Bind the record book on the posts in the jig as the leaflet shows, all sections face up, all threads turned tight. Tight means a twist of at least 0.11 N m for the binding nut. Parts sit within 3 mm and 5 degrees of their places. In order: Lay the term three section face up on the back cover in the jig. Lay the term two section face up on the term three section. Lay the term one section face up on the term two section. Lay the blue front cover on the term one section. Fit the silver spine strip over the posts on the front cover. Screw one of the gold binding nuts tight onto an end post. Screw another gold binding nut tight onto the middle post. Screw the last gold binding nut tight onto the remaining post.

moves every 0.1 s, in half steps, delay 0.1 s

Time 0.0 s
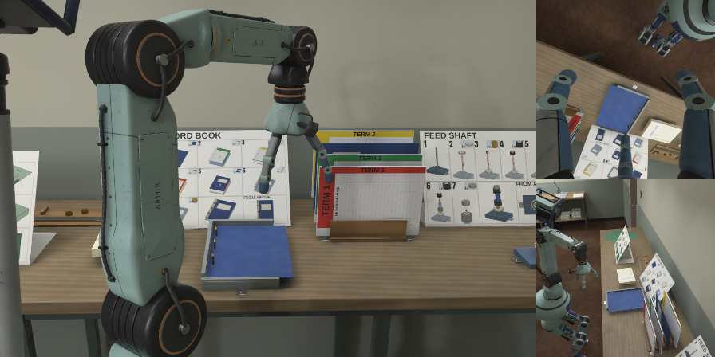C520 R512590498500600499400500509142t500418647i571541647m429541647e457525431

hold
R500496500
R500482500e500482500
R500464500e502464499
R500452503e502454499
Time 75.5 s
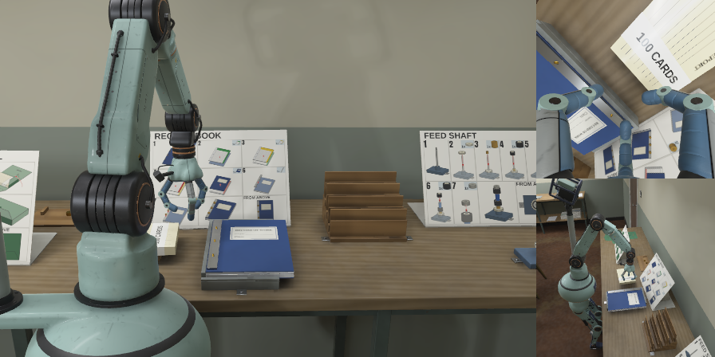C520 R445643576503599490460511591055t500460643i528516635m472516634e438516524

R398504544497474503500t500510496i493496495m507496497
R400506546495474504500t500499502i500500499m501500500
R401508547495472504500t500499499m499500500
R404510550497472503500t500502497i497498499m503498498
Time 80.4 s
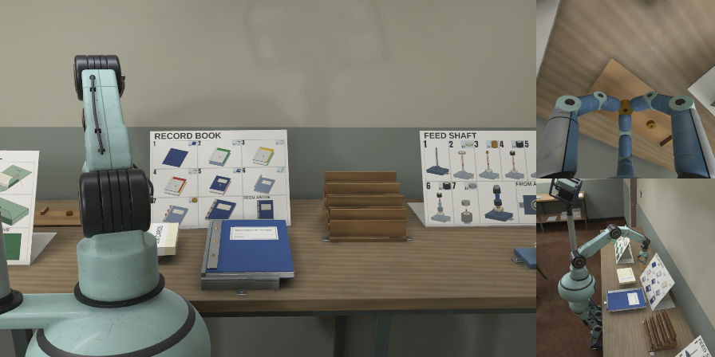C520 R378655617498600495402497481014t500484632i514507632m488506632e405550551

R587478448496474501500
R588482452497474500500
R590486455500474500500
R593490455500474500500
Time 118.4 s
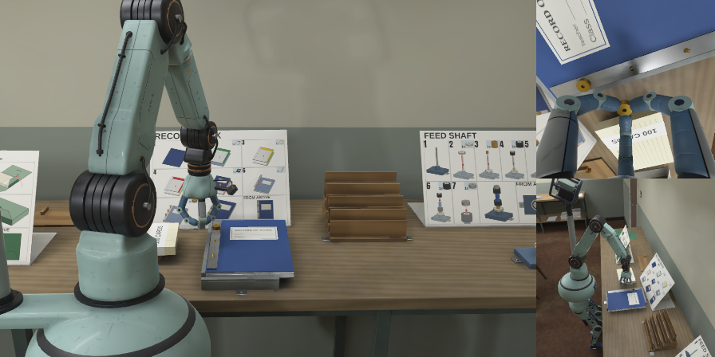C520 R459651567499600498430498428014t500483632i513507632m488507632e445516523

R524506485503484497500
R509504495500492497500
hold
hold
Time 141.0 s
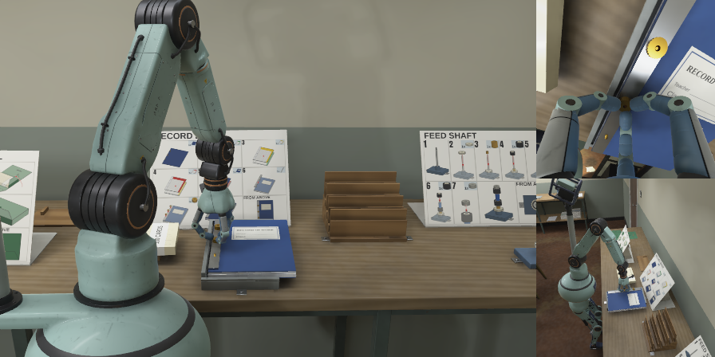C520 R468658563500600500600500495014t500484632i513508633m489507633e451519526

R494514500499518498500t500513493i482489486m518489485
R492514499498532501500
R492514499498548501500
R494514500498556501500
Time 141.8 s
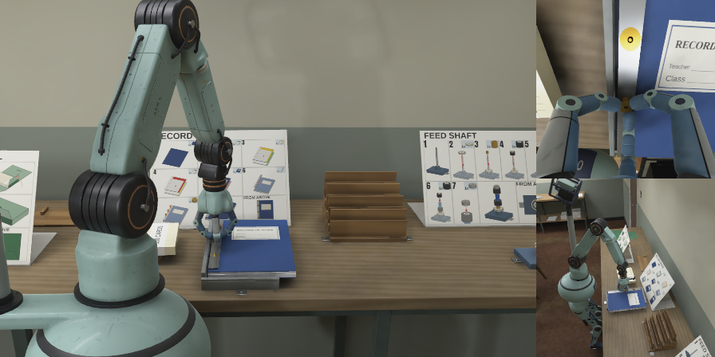C520 R468659563500600501591500458015t500485631i515506632m491511632e451519526

R500506500t500506496i489495494m508492493
R506500500t500499500i499500500m501500500
Rt500498500i502501500m498501500
Rt500496500i504503500m496503500
R503506500500502500500t500494500i506505500m491504500
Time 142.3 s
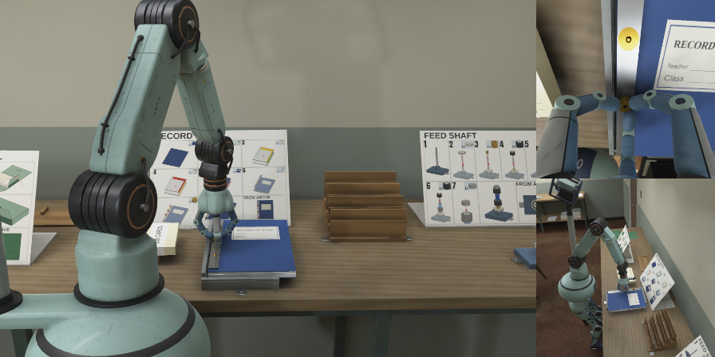C520 R468658563500600500591500458016t500483632i515506632m491511632e451519526

R501508502t500494500i503504500m492502500
R500508500t500496501i501503501m494499501
R500506500t500500501m497498500
hold
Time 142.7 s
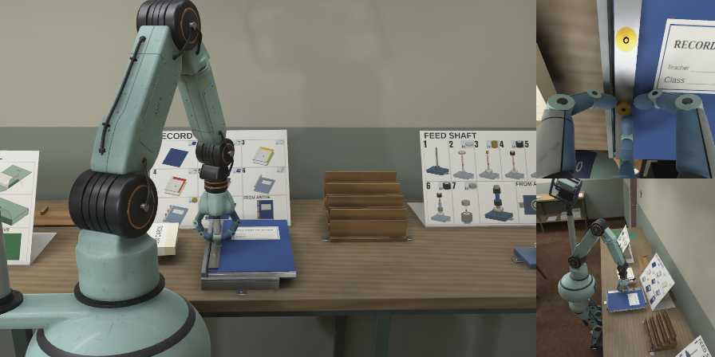C520 R469660563500600500590500457029t500476632i519511632m483513632e452520527

Rm498499500
Rt500501500m498499501
R499502498
Rt500505500i495498500m503497501
R499502498500502500500
Ri495497500m504498501
R500502500500504500500t500498500i500499499m504498500
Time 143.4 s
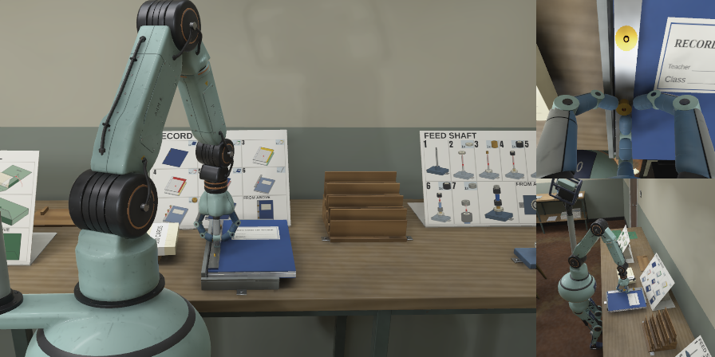C520 R468660563500600500590500457022t500481632i516510633m484509632e452520527

R500502500500506500500i500499499m504498500
R497502500500508500500m504498500
R494502500500512500500m504498501
R493502501500520500500t500503499i496497497m502498498
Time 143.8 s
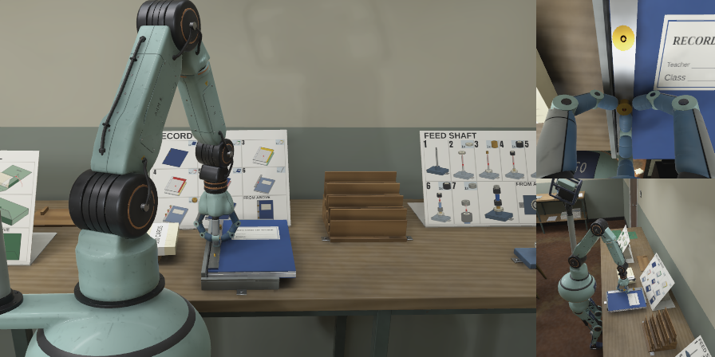C520 R468660563500600500588500453020t500479632i517510633m488507632e451520527

R494502502500532500500t500508496i489493493m507494494
R496502501500552500500t500512493i483490487m513491488
R496500501500564500500t500511493i482489486m514491488
R498498501500546500500
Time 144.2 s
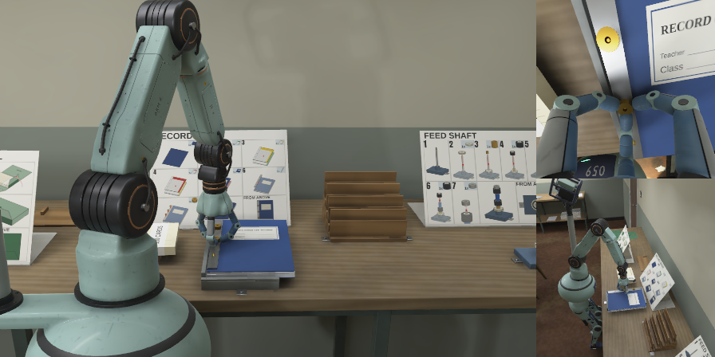C520 R467660563500600500574500433016t500483631i516509632m490507631e451520527

R498498501500518500500t500510494m512489488
Ri481493486
hold
R500498503500504500500
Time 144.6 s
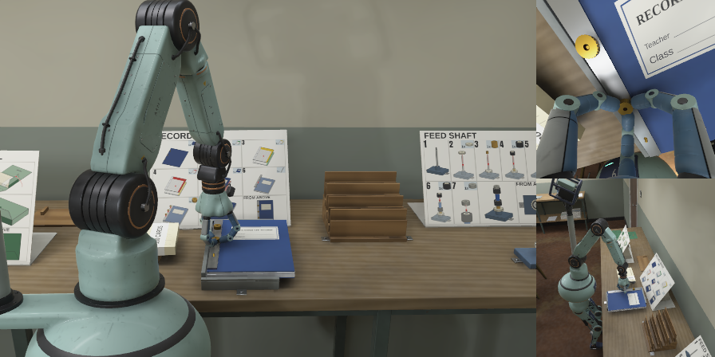C520 R467660563500600500559500419016t500483631i517507632m492509631e451520527

R500498503500524500500
R498498501501542502500
R498500501501534502500i480494486m511486488
hold
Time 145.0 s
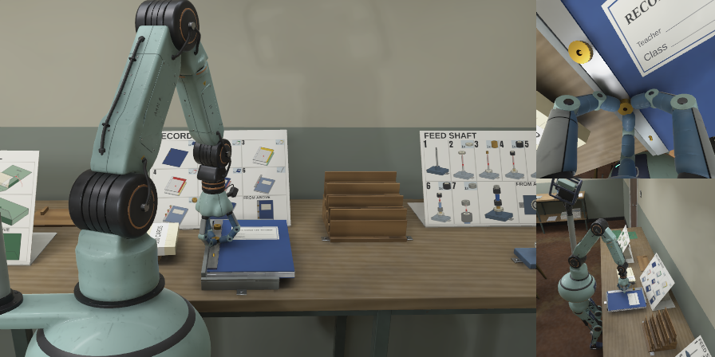C520 R467660563500600500545500411016t500483631i517507632m492510631e451520527

Ri479496486m510485488
R501500502
Rt500508495i485494490m510491491
R500498500t500503498i494499497m503496497
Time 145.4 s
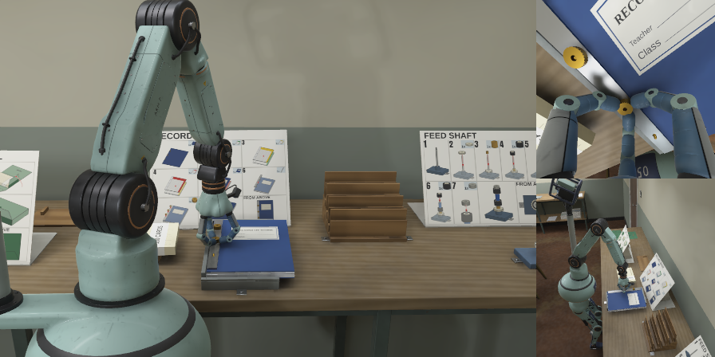C520 R467660563500600500540500408016t500483631i518506632m492510631e451520527

Rt500499500i501500500m499501500
R500494500t500497500i503502500m497502500
R500490500t500494500i505503500m495503500
R500484500t500485501i510508500m482507501
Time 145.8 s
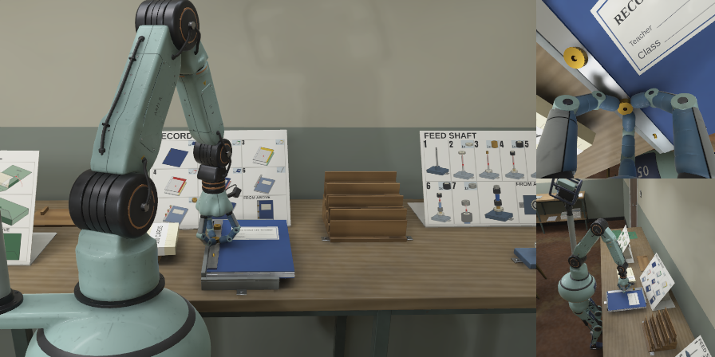C520 R467660563500600500540500408019t500481632i518506633m491511631e451519527

R500482500500492500500t500489501i508507500m484505501
R500488500500454500500i505506500
R500496500499414498500m495501500
R500500500499394498500
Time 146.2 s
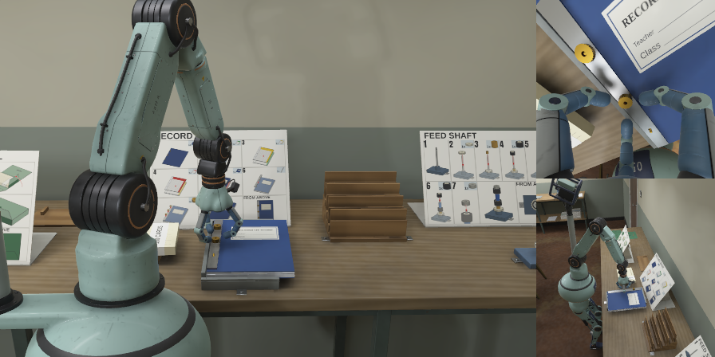C520 R467657563500600500552500415044t500469632i527514633m475516632e450518524

R500500500500388500500i500501500m499499500
R500498500500390500500
R500498500500390500500
R500500500500388500500
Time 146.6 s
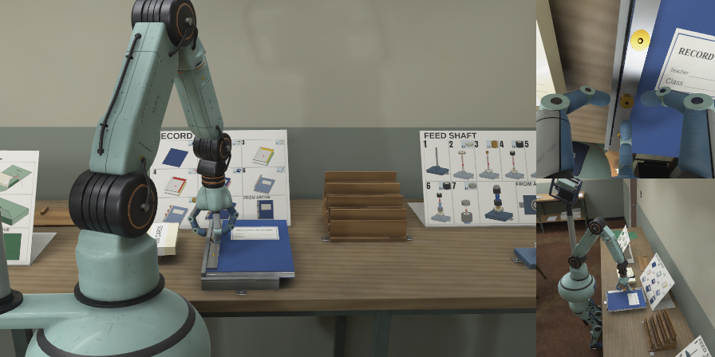C520 R467656563500600500598500479046t500469633i527515633m474516632e450518524

R500500500500390500500
R500498500500390500500
R500498500500388500500
R500498500500390500500
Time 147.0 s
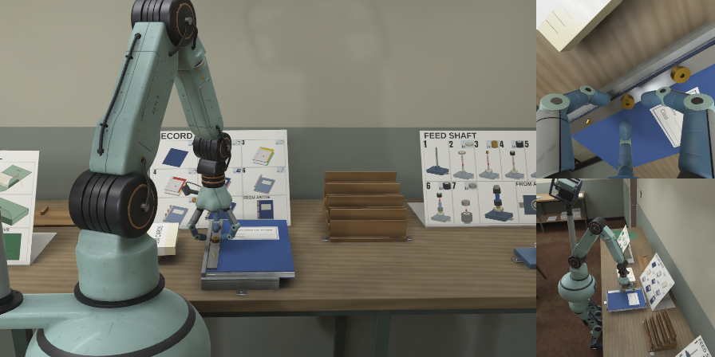C520 R467656563500600500581500558046t500469633i527516633m473515632e450517524

R498496501500396500500
R488484508499428498500
R473470515497462497500
R449466530499476498500
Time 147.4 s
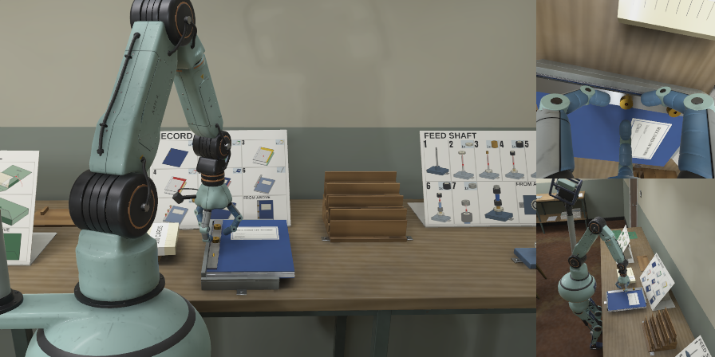C520 R466654564500600500524500597046t500469633i527516633m473515632e449517523

R428470542497476500500
R415480548497474500500
R409486551497476500500
R406492550497476500500
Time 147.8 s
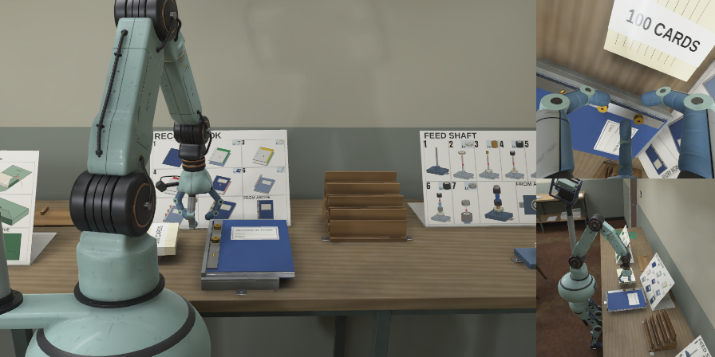C520 R452648571502600498505502600046t500469633i527516633m473515632e441515522

R408496552497476500500
R406498553498474501500
R408500552498474501500
R408502552498474501500
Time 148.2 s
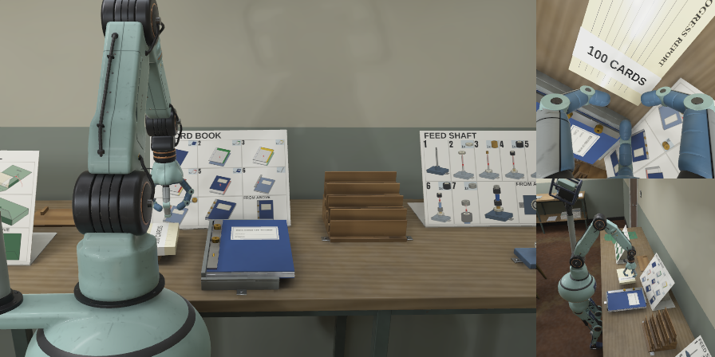C520 R432647582503600497486504599046t500469633i527516633m473515632e431518528

R411506552498474501500
R412508554498474501500
R413510558498474501500
R416512561501474502500
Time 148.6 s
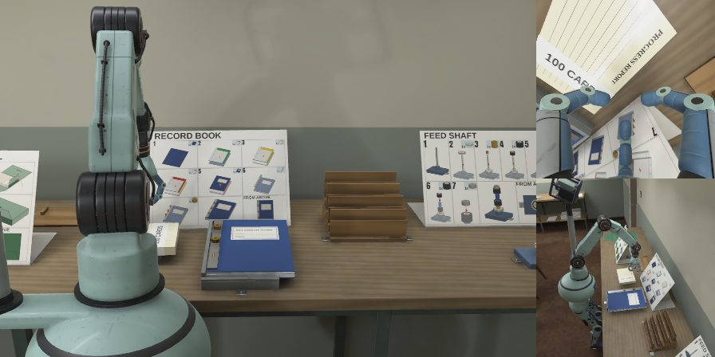C520 R412648594504600496467506594046t500469633i527516633m473515632e422525535

R418516564503474503500
R422518569503474503500
R427520572503474503500
R433526575504474505500
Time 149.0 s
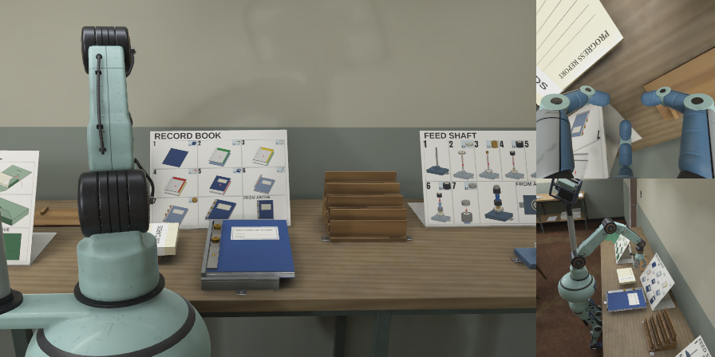C520 R395651607504600496449505586046t500469633i527516633m473515632e413536544

R438530576505474506500
R447534574505476506500
R458534565504476505500
R471532546503480503500
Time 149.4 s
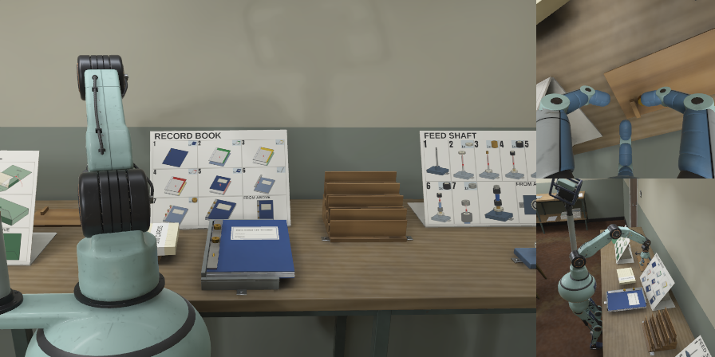C520 R381657623502600499434502575046t500469633i527516633m473515632e406553553

R484528527503486503500
R496516511503492503500
R501504504
hold
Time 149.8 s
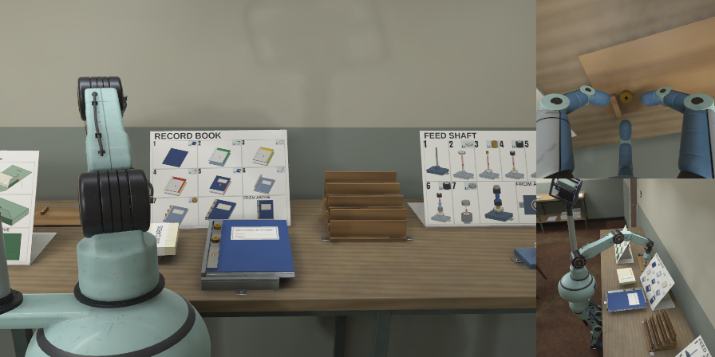C520 R376663630500600500426500567046t500469633i527516633m473515632e404563557

hold
hold
R502504496500492500500
R504510492500484500500
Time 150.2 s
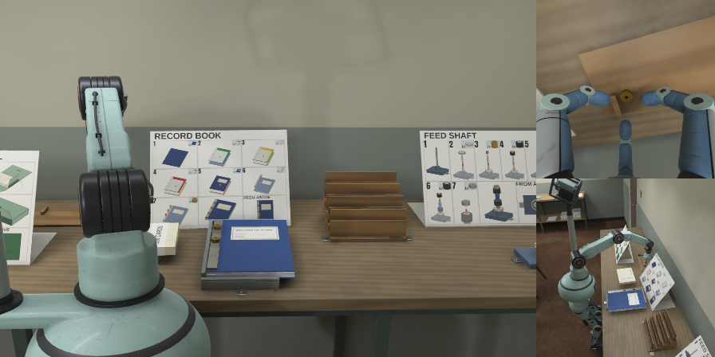C520 R376663630500600500425500566046t500469633i527516633m473515632e404563557

R505512490500478500500
R505512493500476500500
R505516493500482500500
R502522496500490500500
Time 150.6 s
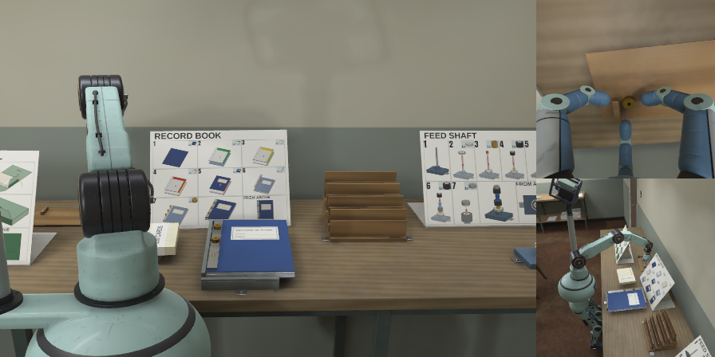C520 R377665628500600500415500553046t500469633i527516633m473515632e404562556

R500522497
R499520496
R498512488
R494504481
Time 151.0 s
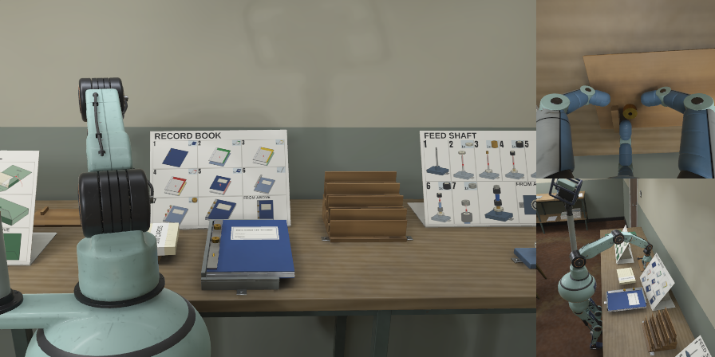C520 R377670627500600500414500551046t500469633i527516633m473515632e404564557

R495500478
R496498483
R498486494
R500476506
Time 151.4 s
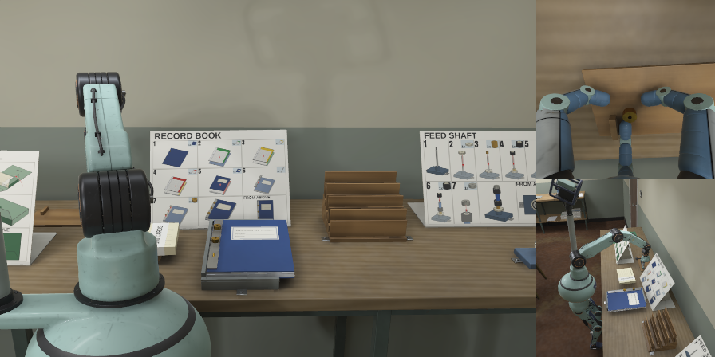C520 R376669624500600500414500551046t500469633i527516633m473515632e404561555

R497474515
R494476521
R495486512
R498496504
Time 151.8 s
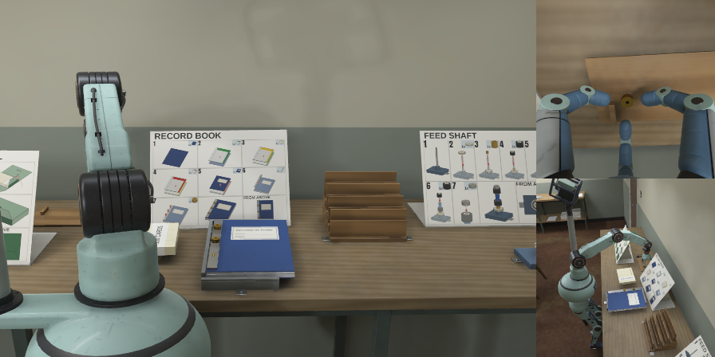C520 R375664627500600500414500551046t500469633i527516633m473515632e404560555

hold
hold
hold
R500512503t500504500i495497500m504498501
R498524504
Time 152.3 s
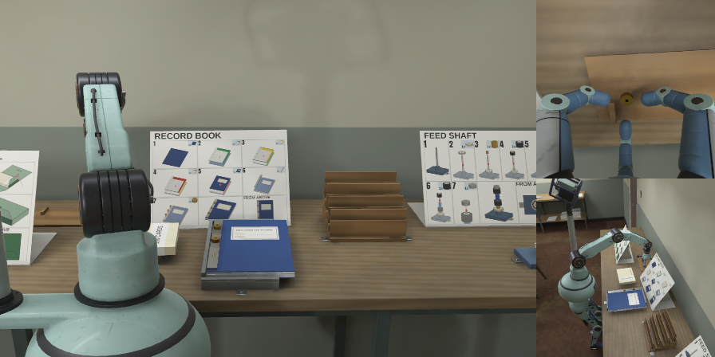C520 R375664627500600500414500551046t500469633i527516633m473515632e404561555

R498526504m504498500
R500522503t500505500i495497500m505497500
R500518500t500505500i495497500m505497500
R500516500
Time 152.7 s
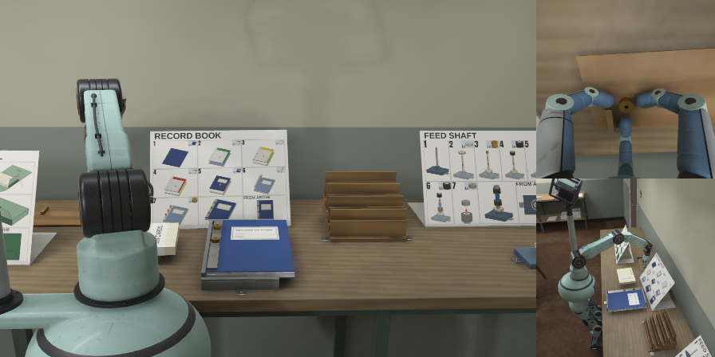C520 R375670628500600500414500551034t500474633i521512633m479512633e403565557

Rt500503500i495497500m505497500
Rt500503500i495498500m504497500
Rt500503500i496498500m504498500
Rt500504500i496498500m504498500
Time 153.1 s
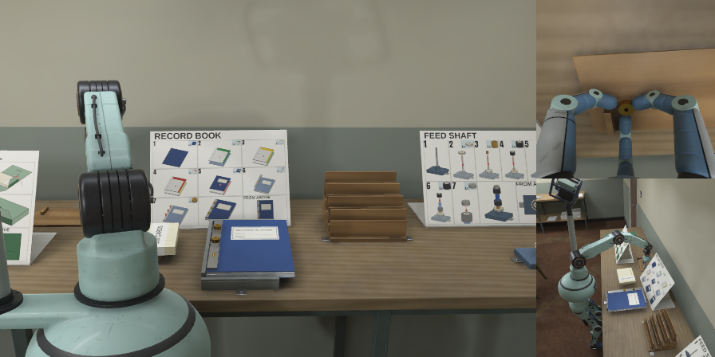C520 R375671628500600500414500551022t500479632i515509633m484509632e403566557

R500504500t500504500i496497500m504498500
Rt500504500i496497500m504498500
Rt500499500i499500500m501500500
Rt500502498i496498497m504498497
R502504499t500504497i493496495m507496495
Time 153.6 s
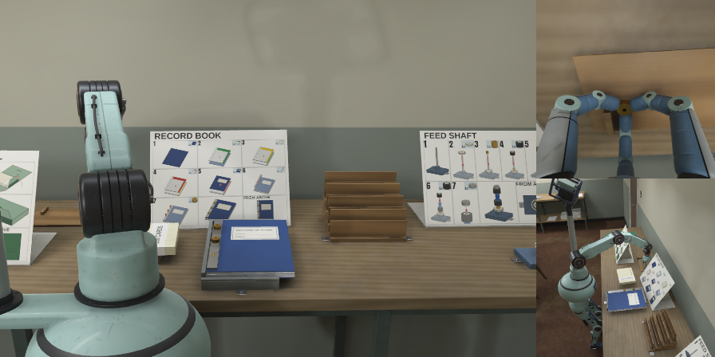C520 R375671628500600500414500551016t500482633i513507633m487508633e403566557

R502498499t500506497i491495494m509495494
R502490499500498500500m508496495
R502476499500496500500
R506464495501492502500t500505497
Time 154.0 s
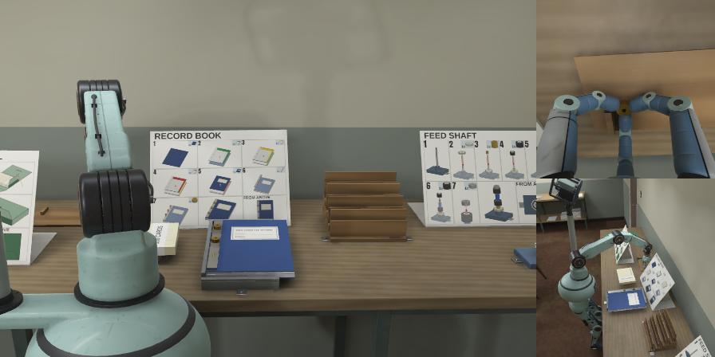C520 R375670627500600500414500551014t500482632i512507632m488507632e403565557

R527462477500482503500
R550466457500472503500
R567468443500468506500
R576472435498468504500
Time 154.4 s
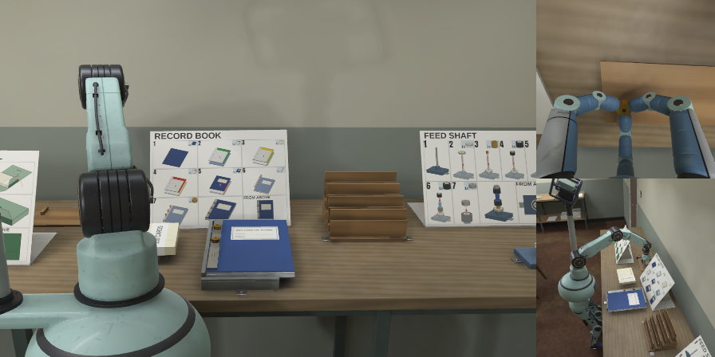C520 R381663623498600500408498539014t500482632i512507632m488507632e407554553

R582478433497470503500
R581480431497472503500
R581482431498472501500
R581484431498470501500
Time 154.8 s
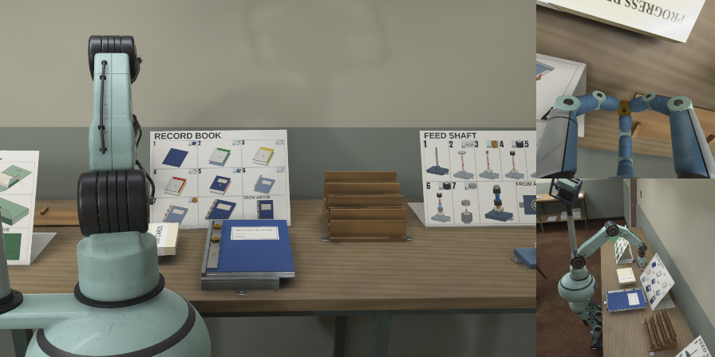C520 R398657609495600499402495517014t500482632i512507632m488507632e417537546

R580488430498470501500
R580488430500472500500
R578488431500472500500
R578490428500470500500
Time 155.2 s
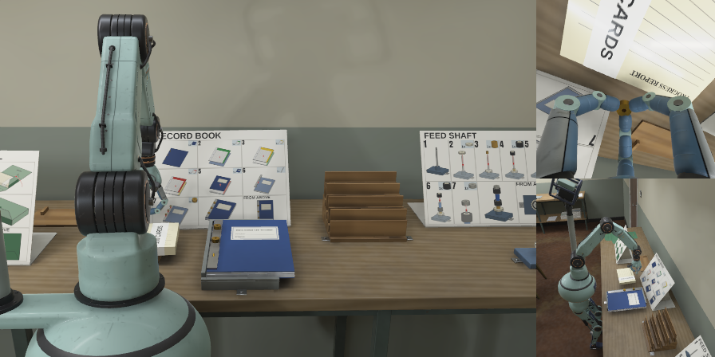C520 R416654593494600498400494496014t500483632i512507632m488507632e426527537

R577492427500470500500
R578492426500472497500
R577494427500472497500
R576496425500472497500
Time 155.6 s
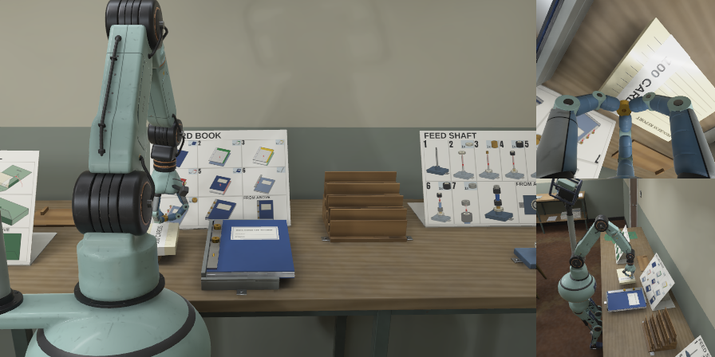C520 R433652578494600497404493474014t500483632i512507632m488507632e435519529

R577496424500472497500
R576496425502474496500
R576498423500474494500
R573500422500474494500
